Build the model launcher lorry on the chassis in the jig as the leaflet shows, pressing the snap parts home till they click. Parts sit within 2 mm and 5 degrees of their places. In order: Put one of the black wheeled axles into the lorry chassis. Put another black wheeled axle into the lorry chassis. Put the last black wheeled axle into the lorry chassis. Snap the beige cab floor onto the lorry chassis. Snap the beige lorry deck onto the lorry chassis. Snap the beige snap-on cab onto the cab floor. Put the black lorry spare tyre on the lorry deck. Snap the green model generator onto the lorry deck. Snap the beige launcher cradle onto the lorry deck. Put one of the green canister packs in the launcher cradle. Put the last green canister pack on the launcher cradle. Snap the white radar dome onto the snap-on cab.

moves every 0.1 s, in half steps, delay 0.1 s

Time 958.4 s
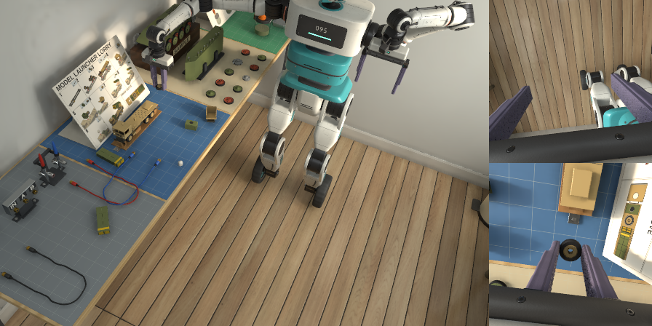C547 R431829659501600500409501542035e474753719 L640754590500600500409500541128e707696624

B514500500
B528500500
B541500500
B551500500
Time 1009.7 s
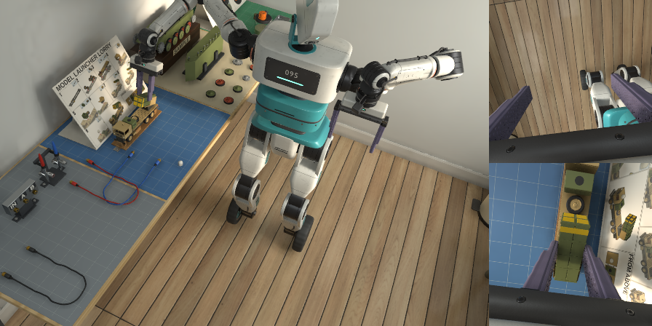C547 R418823632490597479409500542039e474730695 L606754513500600500408500540128e672697547

hold
hold
R500502500500500500510
hold
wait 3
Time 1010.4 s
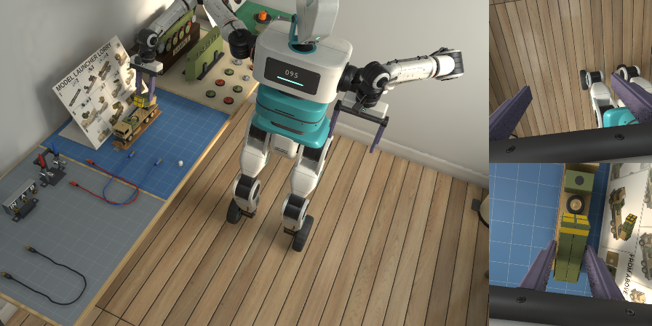C547 R418823632491597479409500542049e474730695 L606754513500600500408500540128e672697547

hold
R502488502
R504468508e518498512
R508452506500500500484e520498512
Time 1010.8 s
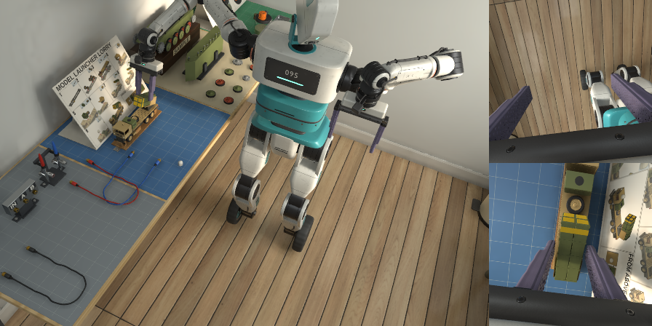C547 R419820633490597479409500542049e476730697 L606754513500600500408500540128e672696547

R514448492
R524454468504500498500
R540468438506498496500
R549488418508496496500
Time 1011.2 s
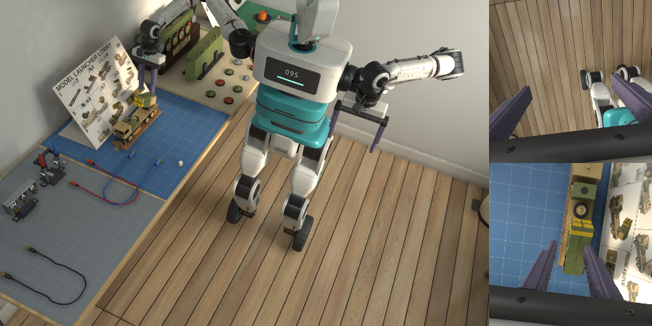C547 R424810625492598481409500541033e475727695 L606754513500600500408500540128e672696547

R553510414508496496500
R553528414508496496500e434522454
R553540414506496496500
R551546414506496496500
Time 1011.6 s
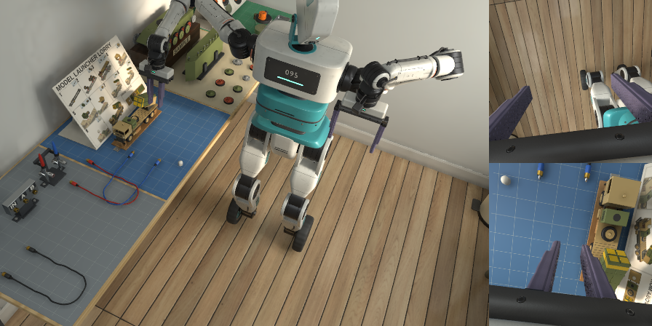C547 R438817604495599488408500538033e460731685 L606754513500600500408500540128e672697547

R551546416506496498500
R551544416506498498500
R551544416506498498500
R551546416506496496500
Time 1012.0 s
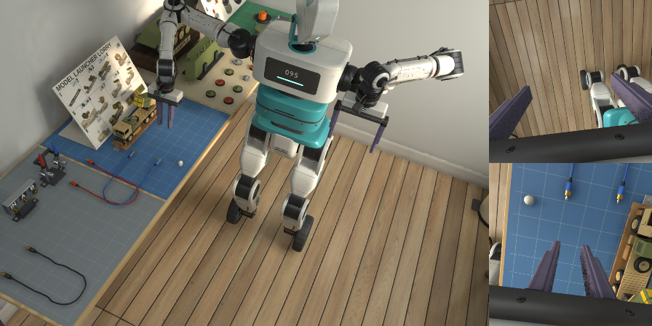C547 R449827585497600494407500536033e445744665 L606754513500600500408500540128e672696547

R551546416508496496500
R547542422506496498500
R542538432504498498500
R532534448504498500500
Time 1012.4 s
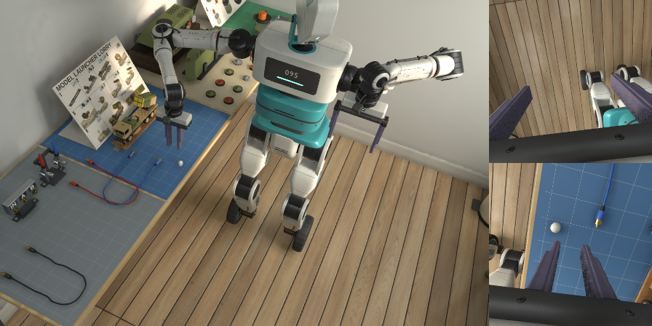C547 R458835570500600499406500534033e440759643 L606754513500600500408500540128e672696547

R522532466502498500500
R512524482
hold
hold
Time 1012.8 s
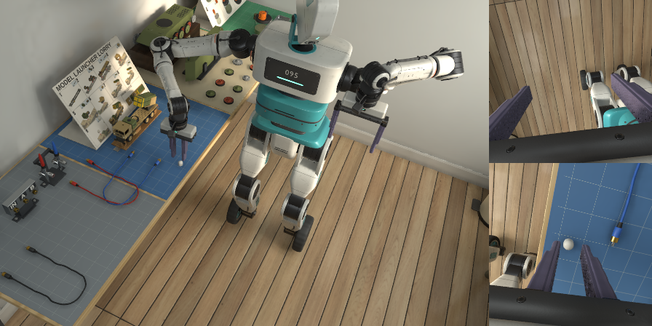C547 R461840565500600500406500533033e440764637 L606754513500600500408500540128e672696547

hold
R502516502
R506532504
R506540504e502506496
